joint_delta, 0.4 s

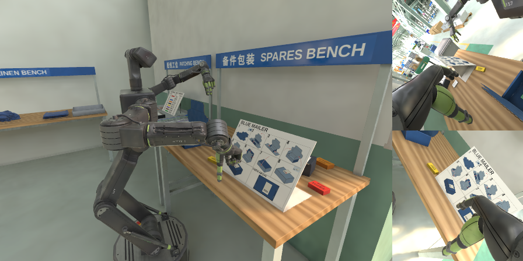R joints 88 115 -89 96 128 -70 -67, 276 -543 178, 6 5 -100, 76 64 8, 96, tips 15 -11 123, 23 100 126, 7 104 126, -10 40 66, -21 39 60. L joints 107 38 -81 68 135 -89 -67, 508 142 374, 10 -16 -98, 26 96 -13, 96, tips 15 8 124, 24 -102 125, 6 -102 125, -10 -40 66, -21 -39 60. Torso joints 453. Base. Camera -39 -1104 543, 32 89 -31, 94 -35 -3

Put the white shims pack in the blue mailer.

R500502501502500500500500t500500500i501504499m500500500r500500500l500500500 L501503500504500501501500t500499500i500500500m500500500r500500500l500500500 B567398443
